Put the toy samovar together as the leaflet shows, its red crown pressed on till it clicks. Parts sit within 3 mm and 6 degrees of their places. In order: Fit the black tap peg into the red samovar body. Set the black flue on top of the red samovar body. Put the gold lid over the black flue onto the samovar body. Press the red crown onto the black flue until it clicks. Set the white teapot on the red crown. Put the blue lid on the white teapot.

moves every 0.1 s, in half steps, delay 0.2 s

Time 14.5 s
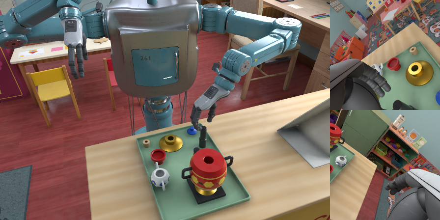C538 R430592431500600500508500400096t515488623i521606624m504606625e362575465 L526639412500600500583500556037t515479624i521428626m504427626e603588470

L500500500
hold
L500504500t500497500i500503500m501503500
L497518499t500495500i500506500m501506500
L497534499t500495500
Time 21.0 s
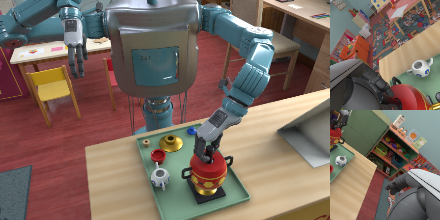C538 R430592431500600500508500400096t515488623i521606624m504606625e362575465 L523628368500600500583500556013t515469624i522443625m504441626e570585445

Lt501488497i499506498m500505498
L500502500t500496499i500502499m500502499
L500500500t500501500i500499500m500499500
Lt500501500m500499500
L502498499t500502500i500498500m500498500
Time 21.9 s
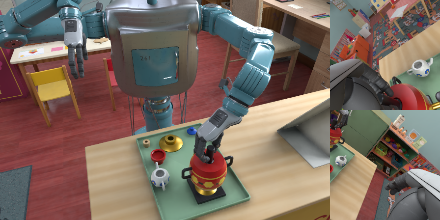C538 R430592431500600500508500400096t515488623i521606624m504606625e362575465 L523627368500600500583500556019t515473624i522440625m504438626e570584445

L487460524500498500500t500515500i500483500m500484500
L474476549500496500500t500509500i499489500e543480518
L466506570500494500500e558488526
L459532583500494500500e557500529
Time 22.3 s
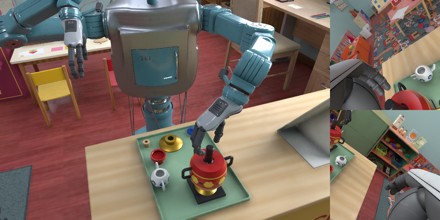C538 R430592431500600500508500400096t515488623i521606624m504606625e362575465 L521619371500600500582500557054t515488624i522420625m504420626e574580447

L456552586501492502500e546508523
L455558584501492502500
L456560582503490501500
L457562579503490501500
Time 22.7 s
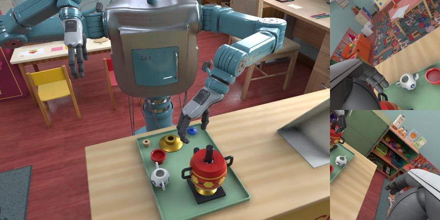C538 R430592431500600500508500400096t515488623i521606624m504606625e362575465 L512627388500600499579501562059t515490624i521417625m504417626e584581453

L459566578501490502500
L462568575501492502500
L466564564502492499500
L471558553502494499500e490526493
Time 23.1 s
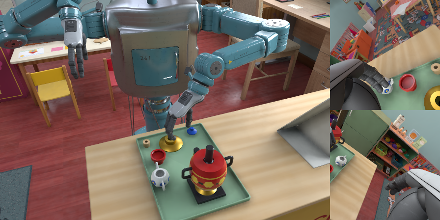C538 R430592431500600500508500400096t515488623i521606624m504606625e362575465 L503642407500600499573501568059t515490624i521417625m504417626e586585454

L480550538e491524495
L487540526e495524498
L492528512e497518499
L498518505e497510499
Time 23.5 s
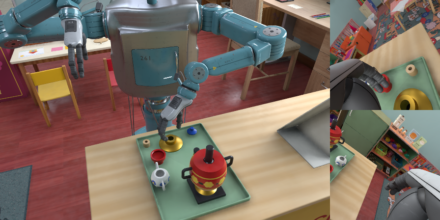C538 R430592431500600500508500400096t515488623i521606624m504606625e362575465 L498652415500600500572500570059t515490624i521417625m504417626e585591453

hold
L500502500
hold
hold
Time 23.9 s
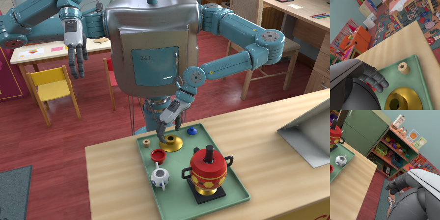C538 R430592431500600500508500400096t515488623i521606624m504606625e362575465 L498655417500600500572500570059t515490624i521417625m504417626e584592453

L500510500t500493500i500505500m500505500
L500520500
L499524498i500505500m500506500
L499522498t500496500i500505500m500506500
L498518501t500496500i500505500m500506500
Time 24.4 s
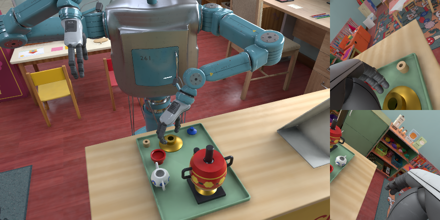C538 R430592431500600500508500400096t515488623i521606624m504606625e362575465 L498658417500600500572500570049t515485624i521421625m504421626e584594453

L500512500i500505500m500506500
Lt500496500i500505500m500506500
Lt500496500i500504500m500506500
Lt500501500i500505500m500501499
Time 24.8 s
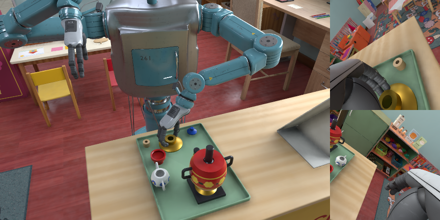C538 R430592431500600500508500400096t515488623i521606624m504606625e362575465 L497661416500600500572500570039t515481624i521427625m504428626e584596453

Lt500496499i500501500m500502499
Lt500488498i500505499m500504498
Lt501481496i500508498m500506498
L500498500t501480496i500510497m500507498
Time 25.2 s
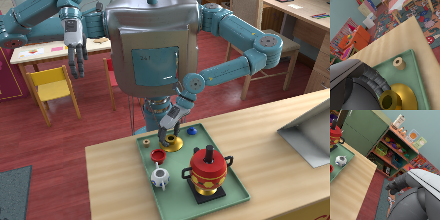C538 R430592431500600500508500400096t515488623i521606624m504606625e362575465 L497661416500600500572500570038t515482624i521430625m504429625e584596453

L500492500i500511497m500508498
L500482500
L501466497
L502452495m501508498
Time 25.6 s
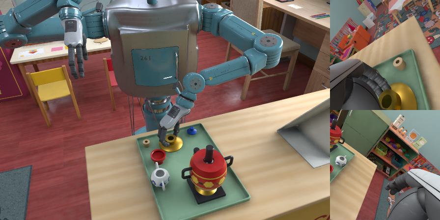C538 R430592431500600500508500400096t515488623i521606624m504606625e362575465 L498660416500600500572500570035t515479624i522430625m503430625e584595453

L507436486e507456501
L513426476e508448503
L518418463e509450505
L523416454e507454506
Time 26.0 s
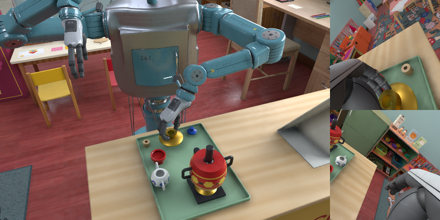C538 R430592431500600500508500400096t515488623i521606624m504606625e362575465 L499649414500600500572500570035t515479624i522430625m504430626e585587453

L529418447e505460506
L531422442e500466504
L533430437
L535434431
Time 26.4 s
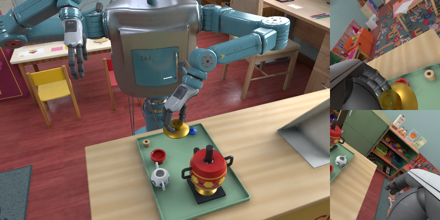C538 R430592431500600500508500400096t515488623i521606624m504606625e362575465 L505629402500600500572500570035t515479624i522430625m504430626e586578454

L537440428
L539444427
L540450424
L541458422497498499500
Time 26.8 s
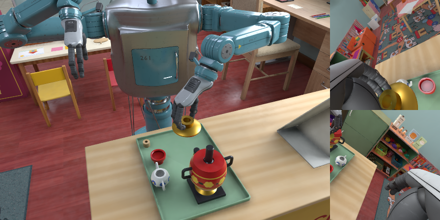C538 R430592431500600500508500400096t515488623i521606624m504606625e362575465 L513616387500600501572500570035t515479624i522430625m504430626e583575452

L540474424
L535490433
L526508451
L515522469
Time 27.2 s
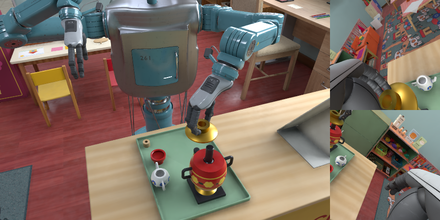C538 R430592431500600500508500400096t515488623i521606624m504606625e362575465 L520610373500600500571500570035t515479624i522430625m504430626e574575448

L509522485e494506496
L504514494
L502506499
hold
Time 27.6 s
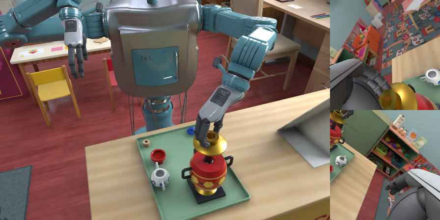C538 R430592431500600500508500400096t515488623i521606624m504606625e362575465 L523614367500600500571500570035t515479624i522430625m504430626e571576447

Lt502481496
hold
hold
L500504500
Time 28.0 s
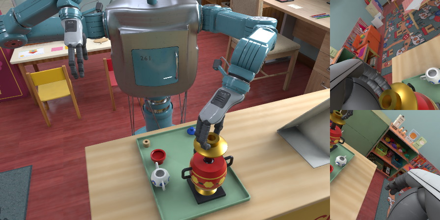C538 R430592431500600500508500400096t515488623i521606624m504606625e362575465 L523614367500600499571500570035t516479624i522430625m504430626e572577447

L500508500
L500512500
L500512500
L500512500
